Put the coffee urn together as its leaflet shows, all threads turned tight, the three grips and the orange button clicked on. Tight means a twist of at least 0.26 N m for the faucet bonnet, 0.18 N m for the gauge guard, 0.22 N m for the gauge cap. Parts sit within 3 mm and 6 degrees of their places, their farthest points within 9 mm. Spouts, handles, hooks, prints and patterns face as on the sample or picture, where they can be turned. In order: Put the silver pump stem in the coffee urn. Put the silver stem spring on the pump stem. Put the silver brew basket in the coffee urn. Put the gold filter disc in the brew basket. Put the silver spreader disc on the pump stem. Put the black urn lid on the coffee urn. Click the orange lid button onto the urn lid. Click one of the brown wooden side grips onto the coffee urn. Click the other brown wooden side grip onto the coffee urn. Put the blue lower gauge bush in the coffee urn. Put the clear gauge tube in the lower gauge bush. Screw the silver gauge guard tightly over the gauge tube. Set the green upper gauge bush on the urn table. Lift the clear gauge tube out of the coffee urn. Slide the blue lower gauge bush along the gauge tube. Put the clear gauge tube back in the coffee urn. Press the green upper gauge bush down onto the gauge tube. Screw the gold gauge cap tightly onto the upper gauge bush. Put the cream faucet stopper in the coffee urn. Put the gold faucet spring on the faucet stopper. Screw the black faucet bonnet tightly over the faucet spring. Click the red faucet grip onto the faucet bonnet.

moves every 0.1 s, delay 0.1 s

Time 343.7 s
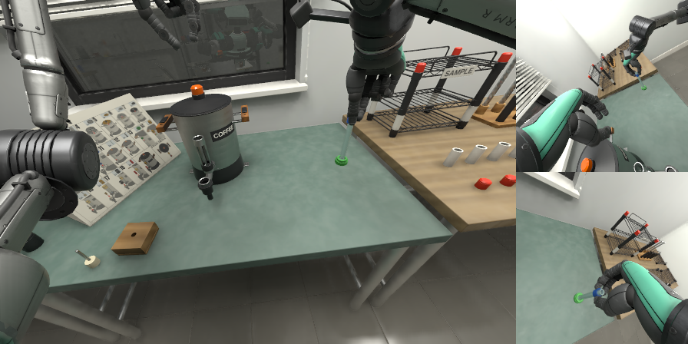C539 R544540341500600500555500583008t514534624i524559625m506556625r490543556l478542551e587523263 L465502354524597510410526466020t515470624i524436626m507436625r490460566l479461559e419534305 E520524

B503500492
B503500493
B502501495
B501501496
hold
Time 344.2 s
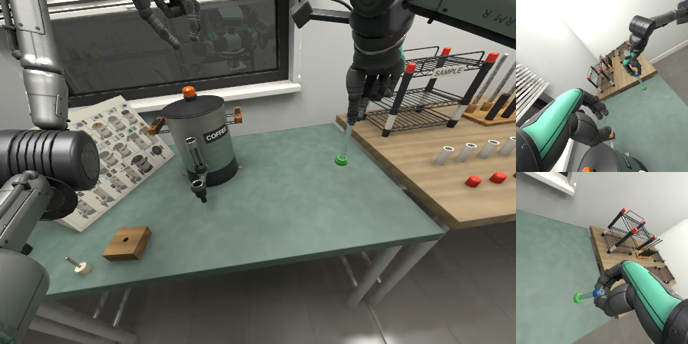C539 R544540341500600500555500583008t514534624i524559625m506556625r490543556l478542551e587523263 L465502354524597510410526466020t515470624i524436626m507436625r490460566l479461559e419534305 E520524

hold
B501500497
B505500487
B510501474
B512501469
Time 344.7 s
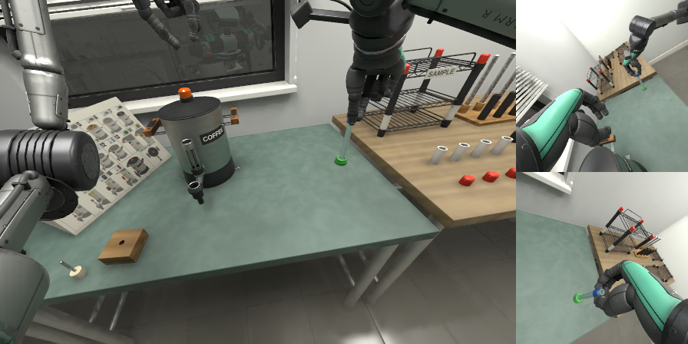C539 R544540341500600500555499583008t514534624i524559625m506556625r490543556l478542551e587523264 L465502354524596510410526466020t515470624i524436626m507436625r490460566l479461559e418534305 E520524

B508501478
hold
hold
hold
hold
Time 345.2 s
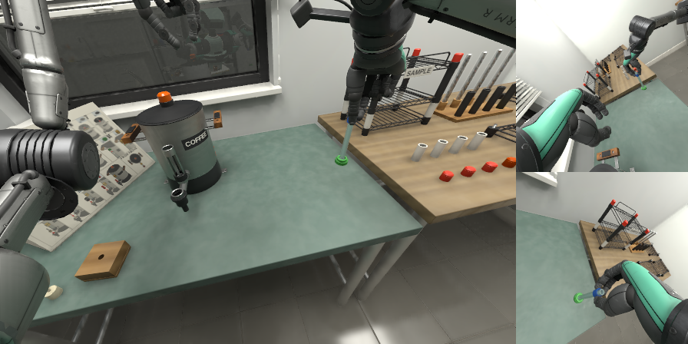C539 R544540341500600500555500583008t514534624i524559625m506556625r490543556l478542551e588523264 L465502354524597510410526466020t515470624i524436626m507436625r490460566l479461559e419534306 E520524

hold
hold
hold
hold
hold
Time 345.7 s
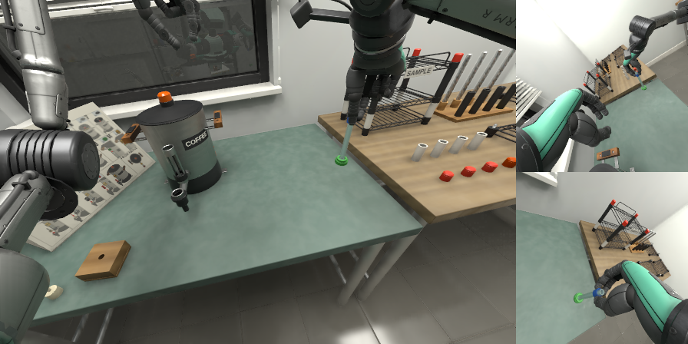C539 R544540341500600500555500583008t514534624i524559625m506556625r490543556l478542551e587523263 L465502354524597510410526466020t515470624i524436626m507436625r490460566l479461559e419534306 E520524

hold
Lt501500500i500499500
Lt518493500i501490501m500493502r500500502l500500501
Lt540476491i503460497m500475506r499498521l500502507
Lt547458476i503436483m499436495r496468550l496491531
